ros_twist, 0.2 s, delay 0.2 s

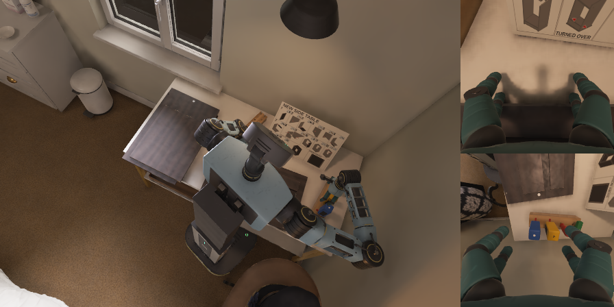R 390 -270 1105, 0 0 -100, 96 30 0, 85, tips 19 -50 131, 19 50 131, -19 50 131, -19 -51 131. L 460 123 765, 43 19 -88, 42 -91 0, 109, tips 19 63 131, 19 -63 131, -19 -63 131, -19 63 131. Base. Camera -310 -150 2448, 33 23 -91, 71 -70 8

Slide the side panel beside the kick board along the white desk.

right_twist: {linear: {x: 0.000, y: 0.000, z: 0.000}, angular: {x: 0.00, y: 0.00, z: 0.00}}
right_gripper: {position: 0.084}
right_thumb: {thumb_x: 0.000, thumb_y: 0.000, thumb_z: 0.000}
right_index: {index_x: 0.000, index_y: 0.000, index_z: 0.000}
right_middle: {middle_x: 0.000, middle_y: 0.000, middle_z: 0.000}
right_ring: {ring_x: 0.000, ring_y: 0.000, ring_z: 0.000}
left_twist: {linear: {x: 0.000, y: 0.001, z: -0.001}, angular: {x: 0.00, y: 0.00, z: 0.00}}
left_gripper: {position: 0.110}
left_thumb: {thumb_x: 0.000, thumb_y: 0.000, thumb_z: 0.000}
left_index: {index_x: 0.000, index_y: 0.000, index_z: 0.000}
left_middle: {middle_x: 0.000, middle_y: 0.000, middle_z: 0.000}
left_ring: {ring_x: 0.000, ring_y: 0.000, ring_z: 0.000}
cmd_vel: {linear: {x: 0.000, y: 0.000}, angular: {z: 0.00}}
